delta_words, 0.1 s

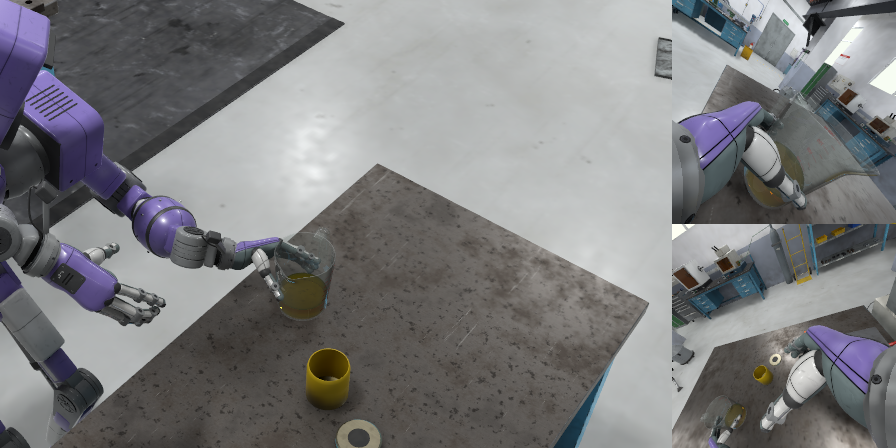R -250 1059 967, 48 61 63, 64 25 -73, 96, tips 15 -12 123, 21 106 124, 4 106 125, -13 107 122. L -8 1404 1294, 77 34 -54, -58 -1 -82, 96, tips 13 13 123, 21 -106 124, 4 -103 125, -13 -100 122. Camera 1471, 3 69 72, 100 -5 0

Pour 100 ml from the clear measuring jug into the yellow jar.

R right 0 L right 7 up 22 near 7 tipaway 0 close 9t503462504i500523505m500512501r500502500
